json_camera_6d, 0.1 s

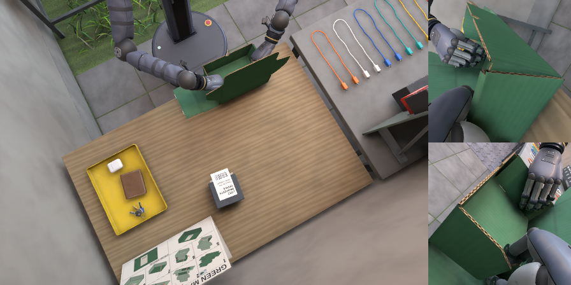R 9 -239 1206, 14 32 94, 89 -45 2, 0, tips 19 42 123, 22 54 125, 5 52 124, -12 49 121, -27 50 109. L 218 -332 1210, 25 65 72, 89 -44 9, 20, tips 14 -33 122, 21 -69 125, 4 -68 125, -13 -65 122, -27 -67 109. Base. Camera 1174, 0 -15 -99
{"right": {"position": [0.009, -0.239, 1.206], "rotation": [-0.433, -0.832, 0.346, 0.890, -0.454, 0.023], "gripper": 0.000, "thumb": [0.019, 0.042, 0.123], "index": [0.022, 0.054, 0.125], "middle": [0.005, 0.052, 0.124], "ring": [-0.012, 0.049, 0.121], "little": [-0.027, 0.050, 0.109]}, "left": {"position": [0.218, -0.332, 1.210], "rotation": [-0.371, -0.621, 0.690, 0.895, -0.439, 0.087], "gripper": 0.020, "thumb": [0.014, -0.033, 0.122], "index": [0.021, -0.069, 0.125], "middle": [0.004, -0.068, 0.125], "ring": [-0.013, -0.065, 0.122], "little": [-0.027, -0.067, 0.109]}, "base": [0.000, 0.000, 0.000]}

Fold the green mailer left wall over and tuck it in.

{"right": {"position": [0.008, -0.237, 1.212], "rotation": [-0.437, -0.833, 0.339, 0.891, -0.454, 0.034], "gripper": 0.000, "thumb": [0.019, 0.066, 0.110], "index": [0.020, 0.038, 0.118], "middle": [0.005, 0.046, 0.121], "ring": [-0.012, 0.049, 0.120], "little": [-0.027, 0.050, 0.109]}, "left": {"position": [0.220, -0.331, 1.210], "rotation": [-0.392, -0.580, 0.714, 0.893, -0.426, 0.144], "gripper": 0.004, "thumb": [0.017, -0.050, 0.117], "index": [0.021, -0.053, 0.120], "middle": [0.004, -0.061, 0.123], "ring": [-0.013, -0.061, 0.121], "little": [-0.027, -0.065, 0.109]}, "base": [0.000, 0.000, 0.000]}
